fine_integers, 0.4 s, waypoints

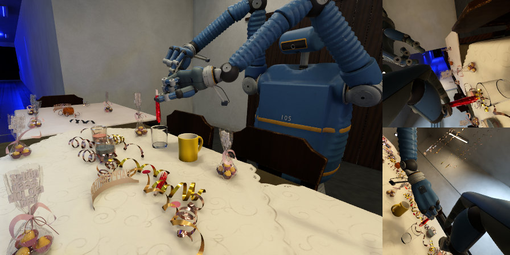R 557 -431 315, 56 5 -82, 67 55 49, 18, tips 26 44 198, 28 106 200, 11 70 120, -19 65 106. L 723 -293 227, 88 -30 -36, 29 95 -10, 0, tips 26 -57 198, 30 -90 200, 11 -72 101, -19 -69 90. Camera 1219 521 340, -62 -74 -25, -77 64 0
55739,-43132,31507,12087,23049,4384,1773,2606,4427,19789,2792,10596,20017,1092,6983,11978,-1850,6452,10621,72279,-29265,22707,2157,19376,-2922,0,2599,-5697,19790,2982,-8971,20010,1109,-7249,10105,-1867,-6937,8963

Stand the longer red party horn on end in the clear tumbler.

55728,-43123,31514,12078,23051,4387,1776,2622,4415,19792,2786,10590,20007,1078,7000,11961,-1848,6452,10632,71813,-29600,18713,2006,19136,-3085,0,2874,-7163,19377,3189,-7639,19578,1106,-7203,10139,-1865,-6941,8954
